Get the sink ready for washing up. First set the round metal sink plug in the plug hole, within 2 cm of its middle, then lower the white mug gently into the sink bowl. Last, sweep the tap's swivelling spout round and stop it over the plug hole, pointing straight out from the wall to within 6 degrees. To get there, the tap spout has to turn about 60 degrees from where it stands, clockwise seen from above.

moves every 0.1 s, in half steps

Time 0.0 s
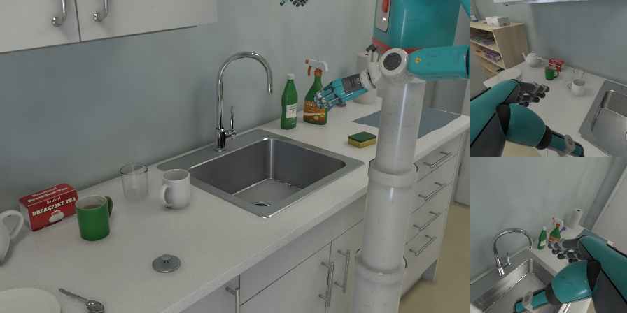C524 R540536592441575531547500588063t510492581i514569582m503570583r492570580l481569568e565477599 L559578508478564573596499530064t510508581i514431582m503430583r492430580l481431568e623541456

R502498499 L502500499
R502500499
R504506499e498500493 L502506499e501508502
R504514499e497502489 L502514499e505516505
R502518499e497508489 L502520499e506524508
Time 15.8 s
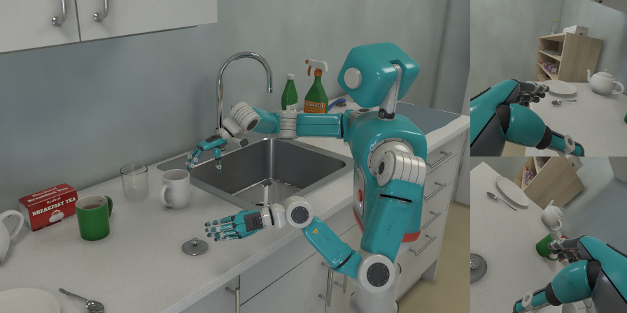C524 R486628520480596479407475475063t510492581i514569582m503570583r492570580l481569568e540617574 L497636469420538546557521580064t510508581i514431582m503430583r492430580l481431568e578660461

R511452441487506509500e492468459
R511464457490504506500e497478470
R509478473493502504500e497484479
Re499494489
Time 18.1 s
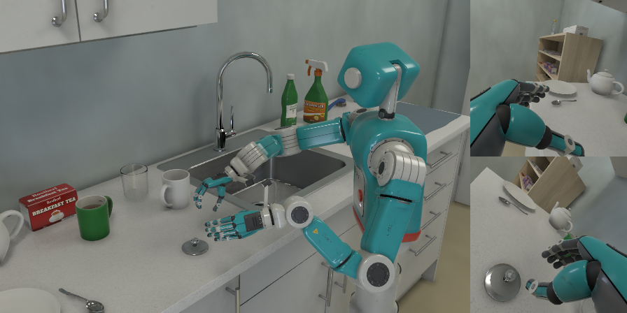C524 R488650509474593473407468480027t510514582i514550583m503552583r492552580l481553572e542629569 L497636469420538546557521580064t510508581i514431582m503430583r492430580l481431568e578660461

R504532501t500497500m500499500
R503510503i500503500
Re497492497
hold
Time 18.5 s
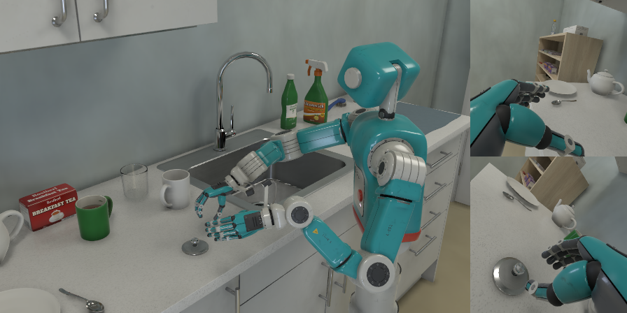C524 R489655509474593473407468480029t510511582i514551583m503551583r492551580l481553572e542631569 L497636469420538546557521580064t510508581i514431582m503430583r492430580l481431568e578660461

hold
hold
R486522492
R469544484
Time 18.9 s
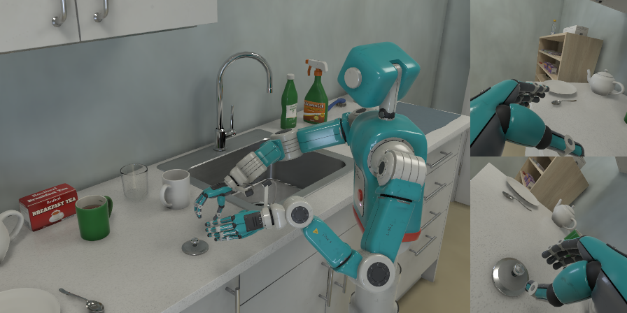C524 R487656508474593473407468480030t510511582i514551583m503551583r492551580l481553572e542631567 L497636470420538546557521580064t510508581i514431582m503430583r492430580l481431568e578660461

R465552483502500501500
R471546486502500501500
R484540492
R497534497
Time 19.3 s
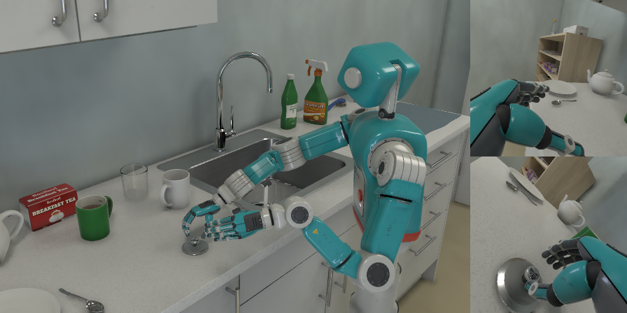C524 R480667505474593473407469480030t510511582i514551583m503551583r492551580l481553572e543634558 L497636469420538546557521580064t510508581i514431582m503430583r492430580l481431568e578660461

R503520503
hold
R503498503
hold
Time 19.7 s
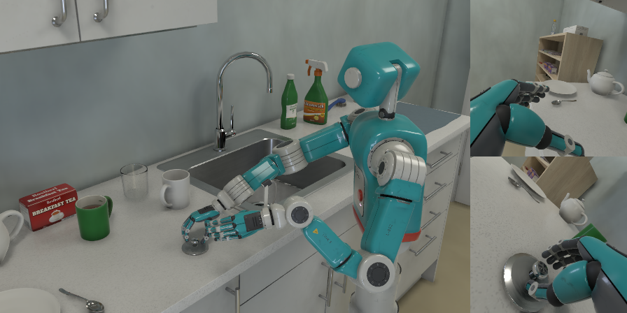C524 R480670505474593473407468480030t510511582i514551583m503551583r492551580l481553572e543635556 L497636469420538546557521580064t510508581i514431582m503430583r492430580l481431568e578660461

hold
Rt500505500i500495500m500495500r500495500l500494500
hold
Rt500505500i500495500m500495500r500495500l500494500
Rt500505500i500495500m500495500r500494500l500494500
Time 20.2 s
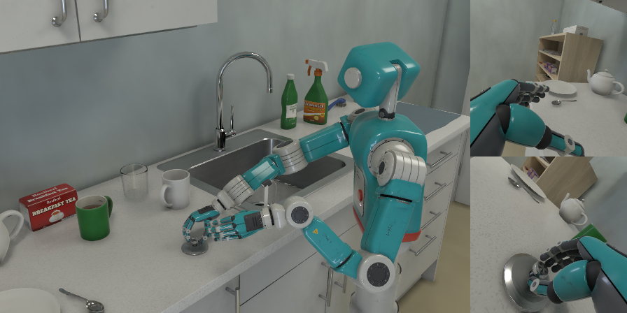C524 R480670504474593473407468480021t510515582i514546583m503546583r492546580l481547572e543635556 L497636469420538546557521580064t510508581i514431582m503430583r492430580l481431568e578660461

Ri500495500m500495500r500494500
Rt500499500i500495500m500495500r500494500l501495500
Rt500502500i500499500m500499500r500495500l501496500
Rt500508498i500497499m500499499
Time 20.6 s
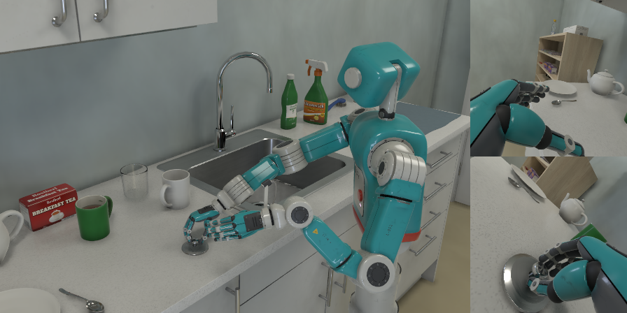C524 R480669504474593473407468480018t510515583i514544583m503543583r492539581l482541572e543635556 L497636469420538546557521580064t510508581i514431582m503430583r492430580l481431568e578660461

Rt501515496i500495498m500499499
Rt501517494i500492497m500497498
R505490503t501514495m500495498
R505474503t500509498i499493498r500499500l500499500
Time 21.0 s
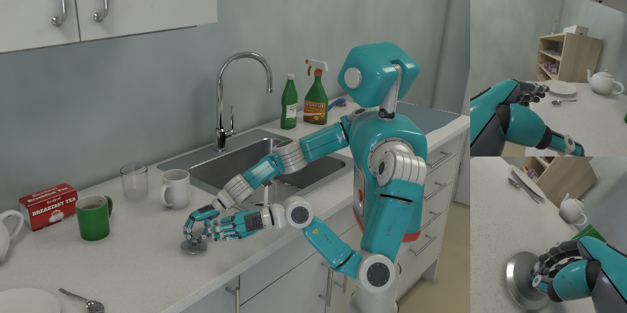C524 R480668504474593473407468480015t510519581i515544582m502544583r492538581l482540572e543635557 L497636469420538546557521580064t510508581i514431582m503430583r492430580l481431568e578660461

R503464503t500507498
R503464503
R506472502t501510498
R506484502
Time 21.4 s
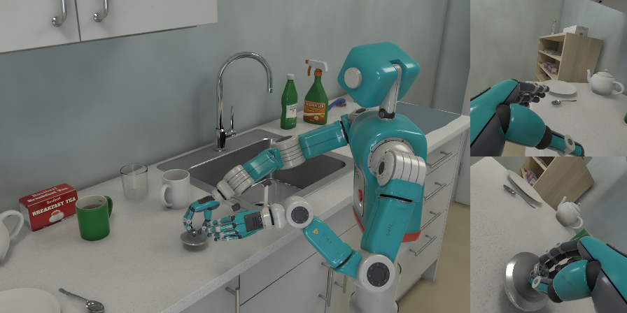C524 R480662504474593473407468480015t510518582i514543582m502543583r492537581l482539572e542632558 L497636469420538546557521580064t510508581i514431582m503430583r492430580l481431568e578660461

R503494503
hold
hold
R509496529500508500500
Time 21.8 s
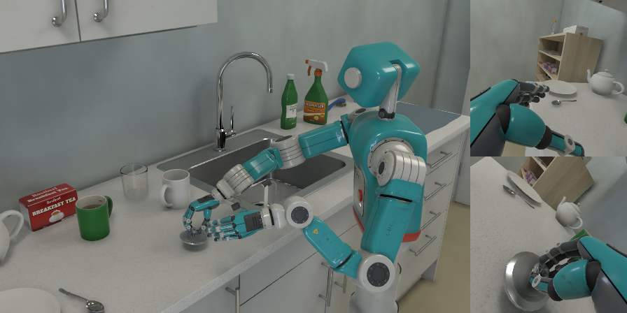C524 R480662505474593474407468480015t510518582i514543582m502543583r492537581l482539572e542632558 L497636469420538546557521580064t510508581i514431582m503430583r492430580l481431568e578660461

R513494559500518500500
R519494586500526500500e506506570
R521496601500530500500e511504575
R521494607500534500500t500511497i500495499e517504575
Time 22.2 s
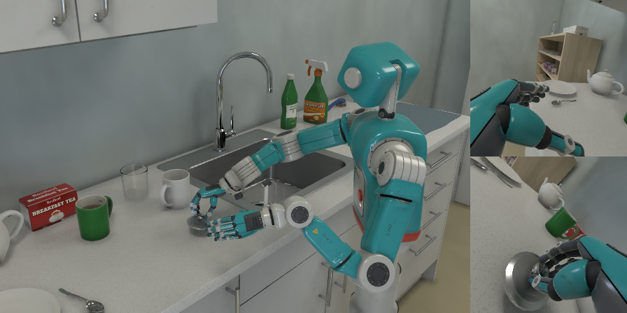C524 R483661523469593479405468498015t510518582i514543582m502543582r492537581l482539572e544634572 L497636470420538547557521580064t510508581i514431582m503430583r492430580l481431568e578660461

R521492609500536500500t500513496i500494499e523504570
R521494609500534500500t500514495e528502567
R519494608500534500500i500493498m501495498e529498562
R521494609500536500500t501514495e530494558
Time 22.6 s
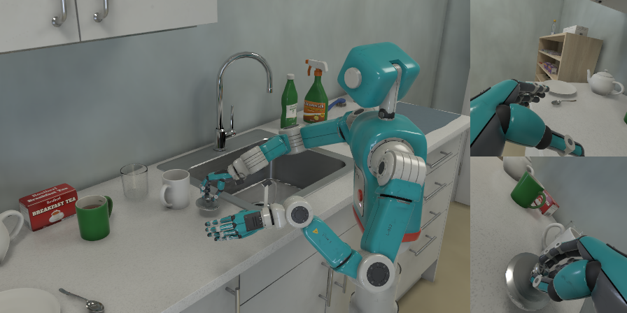C524 R487660546465593487408468522015t509519582i514543583m503544583r492537581l482539572e550634587 L497636470420538546557521580064t510508581i514431582m503430583r492430580l481431568e578660461

R523494608500536500500t501511497
R526496606500534500500t501513496i499493498m500494498
R531496603500534500500t502513496
R537498603500536500500t501509498i499495499m500495499
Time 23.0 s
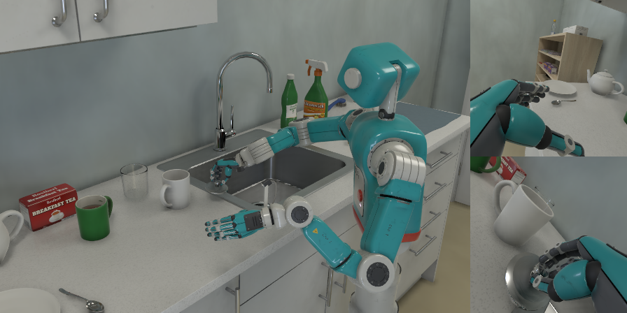C524 R492659569463593496416468545015t510519582i514543583m503543583r492537581l482539572e558632599 L497636470420538546557521580064t510508581i514431582m503430583r492430580l481431568e577660461

R541498602500536500500
R546500599500536500500t501511496i500494498
R551500596500536500500t501513496m500495498
R556502593502536501500t501512496e549474534
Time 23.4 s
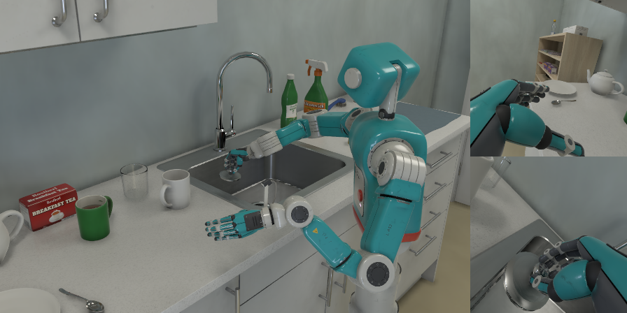C524 R502660590463593506431469565015t510518582i514543583m502543583r492537581l482539572e569629608 L497635470420538546557521580064t510508581i514431582m503430583r492430580l481431568e577660461

R559504590502536501500t501510497i499495498m500496498e546468529
R562504587500534500500
R564506585500534500500
R565510583501536498500i500495499
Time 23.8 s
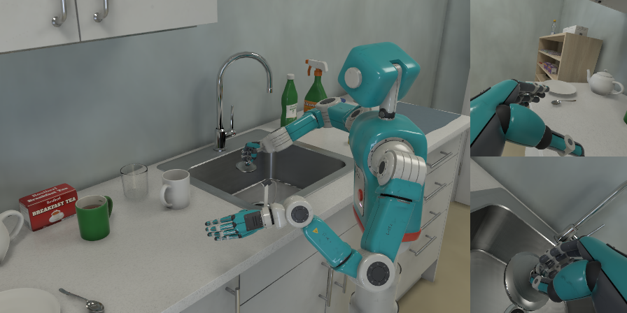C524 R515661609466593515450468580015t510518582i513543582m502543583r492537581l482539572e580622614 L497635470420538546557521580064t510508581i514431582m503430583r492430580l481431568e577660461

R562518578501536498500t501511497
R554532568500536500500t501513496i500494498m501495498
R545546557500538500500t501511497i500494499
R534564542500538500500t501513496i500493498
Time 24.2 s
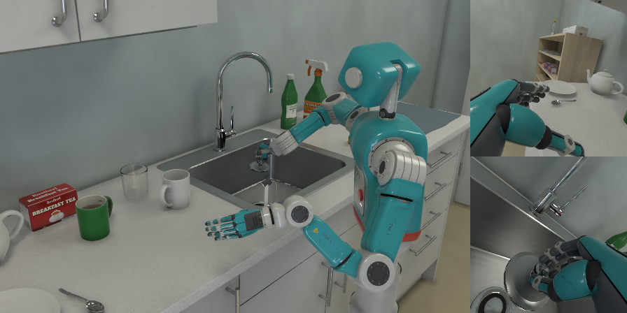C524 R525669623471593523473469591015t510518582i514543583m503543583r492537581l482539572e586619616 L497635470420538546557521580064t510508581i514431582m503430583r492430580l481431568e577660461

R525578529500536500500t501514495
R515588514502534501500
R507590504502532501500m500494498
R504578499500526500500t501513496i499493498
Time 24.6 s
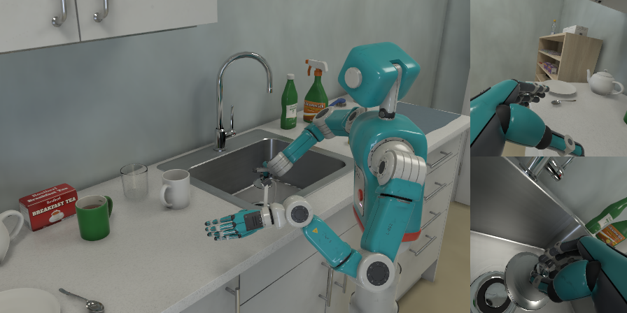C524 R528688627478593530496468595014t510519582i514543583m503544583r492537581l482539572e579630612 L497636470420538546557521580064t510508581i514431582m503430583r492430580l481431568e577660461

R503558497500520500500
R503530497500512500500
Rt501511497i499494498m500495498
R502498499t501509498i500495499
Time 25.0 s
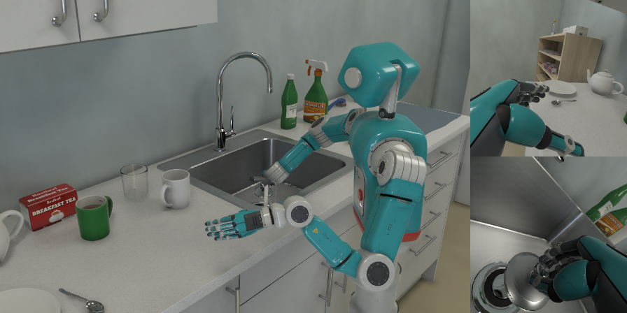C524 R528694627480593532503468595015t510518582i514543583m503543583r492537581l482539572e576636609 L497635470420538546557521580064t510508581i514431582m503430583r492430580l481431568e577660461

hold
hold
Rt501510497m500496499
hold
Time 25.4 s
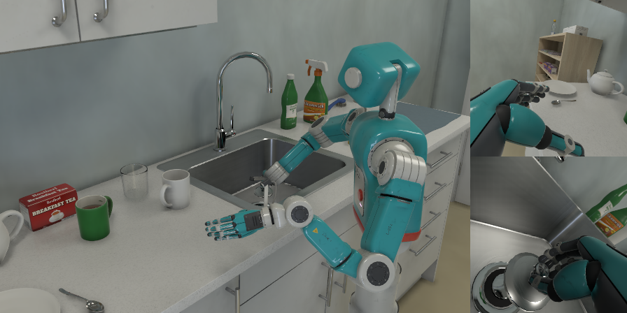C524 R528694627480593531503468595015t510518582i514543583m502543583r492537581l482539572e576636609 L497636470420538546557521580064t510508581i514431582m503430583r492430580l481431568e577660461

R499496496
hold
R501498496
hold
hold
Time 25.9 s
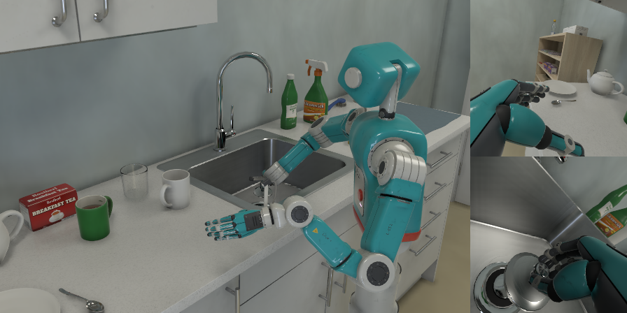C524 R528694626480593531503468595015t510518582i514543583m502543583r492537581l482539572e576636609 L497636470420538546557521580064t510508581i514431582m503430583r492430580l481431568e577660461

R499520510494500498500
R496544524490500499500
R495558528488500499500
R496560524488500499500t501512497i499494498m501495498
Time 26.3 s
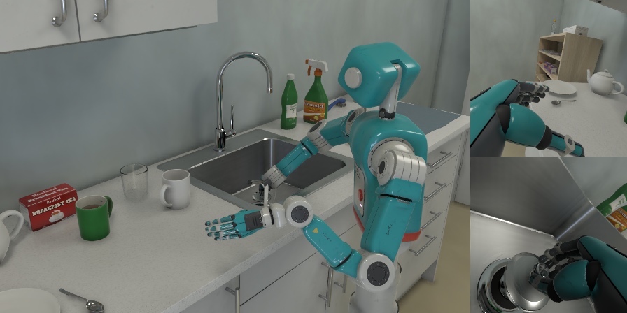C524 R527702630481595526502474597015t510518582i514543583m502543583r492537581l482539572e574640606 L497636470420538546557521580064t510508581i514431582m503430583r492430580l481431568e577660461

R498550514492500500500t501513496i499493498m501494498
R500538506t501514496
R502526501
R502518499t501509497i500495498m500495498
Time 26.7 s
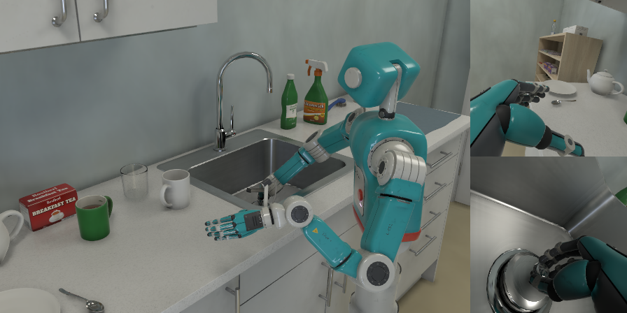C524 R526711632481596522502478597015t510519582i514543583m503543583r492537581l482539572e571646601 L497635470420538546557521580064t510508581i514431582m503430583r492430580l481431568e577660461

R502508499
hold
R503500497t500511497i499494498
Rt500512497i499493498
R502500499t501513496i499492498m500494498
hold
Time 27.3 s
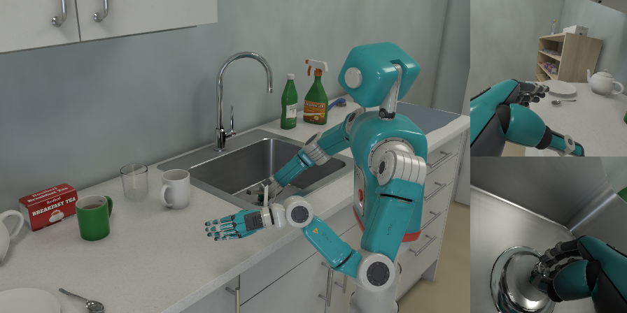C524 R526712632481596522502478597014t511519582i513543583m503544583r492537581l482539572e571647599 L497636470420538546557521580064t510508581i514431582m503430583r492430580l481431568e577660461

hold
R502498499t500506499i500496499m500497499
R502496499t500499500i500500499m501500500
Rt500498500i500502500m500502500r500502500l500502500
R502494499t500496500i500504500m500504500r500505500l500505500
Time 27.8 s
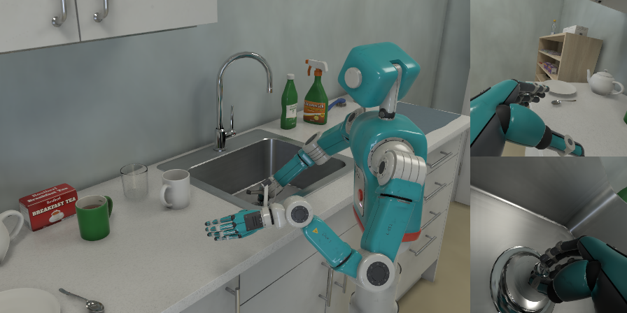C524 R526712632481596522502478597018t510517582i514545583m503545583r492538581l482540572e571646600 L497636470420538546557521580064t510508581i514431582m503430583r492430580l481431568e577660461

R502492499t500493500i500507500m500507500r500511500l500512500
R502492499l500511500
R502494499r500509500l500509500
R502490499r500506500
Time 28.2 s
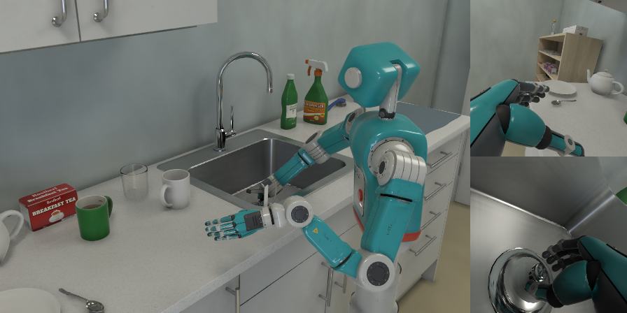C524 R526711632481596522502478597031t510511582i514551582m503551583r492549581l482552572e571646600 L497635470420538546557521580064t510508581i514431582m503430583r492430580l481431568e577660461

R502474499e502478517
R502454499500498500500
R502430499502492501500
R502410499504484501500
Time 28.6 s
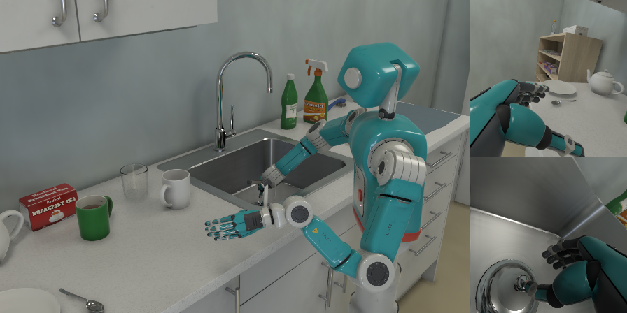C524 R526700632480595522499477597031t510510582i514551582m503552583r492552581l482553572e574639606 L497635470420538546557521580064t510508581i514431582m503430583r492430580l481431568e577660461

R504398499506476502500
R505392497506470500500
R503388497508466500500
R499390496508464500500
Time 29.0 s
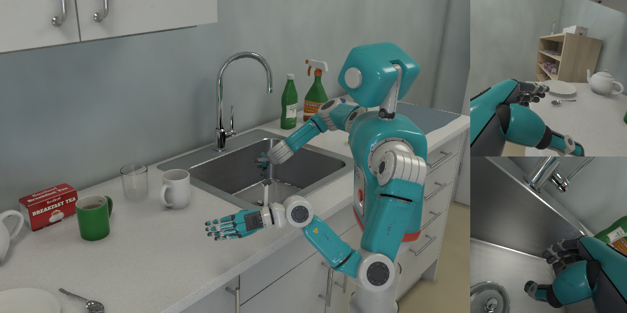C524 R526677632475594522477472593031t510510582i514551582m503552583r492552581l482553572e583624615 L497635470420538546557521580064t510508581i514431582m503430583r492430580l481431568e577660461

R492396490508464502500
R486404482508464502500
R475414471508464500500
R464424464508464500500
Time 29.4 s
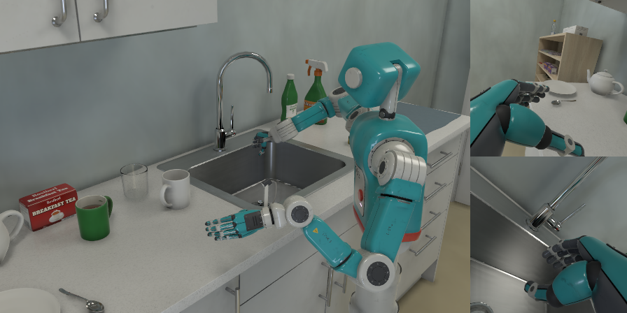C524 R522658628469593520454467582031t510510582i514551582m503552583r492552581l482553572e590613616 L497635470420538546557521580064t510508581i514431582m503430583r492430580l481431568e577660461

R453434452508464502500
R443444443508464502500
R434456435506464500500
R432466428506464500500
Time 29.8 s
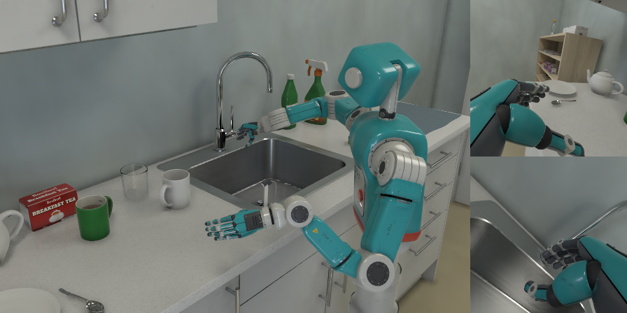C524 R508648616464592516435463566031t510510582i514551582m503552583r492552581l482553572e586616616 L497636470420538546557521580064t510508581i514431582m503430583r492430580l481431568e577660461

R435474419508466502500
R438478413508466502500e437528479
R445482411508466502500
R451484411508466502500
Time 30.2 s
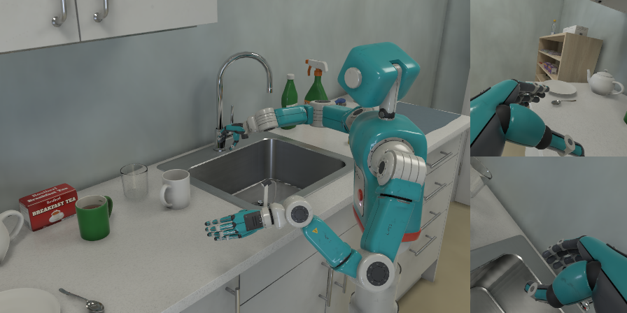C524 R495643598460591511421459546031t510510582i514551582m503552583r492552581l482553572e573622612 L497636470420538546557521580064t510508581i514431582m503430583r492430580l481431568e577660461

R458490408508464500500
R461494405508464500500
R464498400506464502500
R469500399506464502500
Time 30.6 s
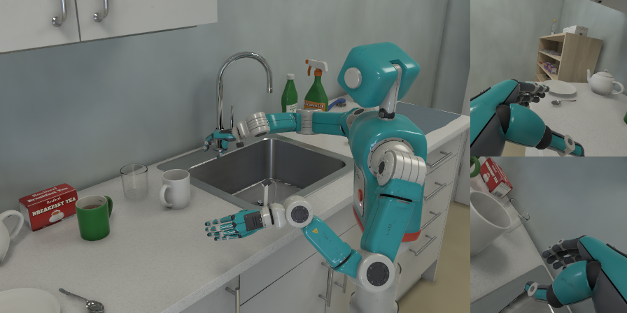C524 R486643578457590505412457521031t510510582i514551582m503552583r492552581l482553572e562626605 L497636470420538546557521580064t510508581i514431582m503430583r492430580l481431568e577660461

R474500404506468502500
R477500413506472502500
R482500433506478502500
R489500454504484501500
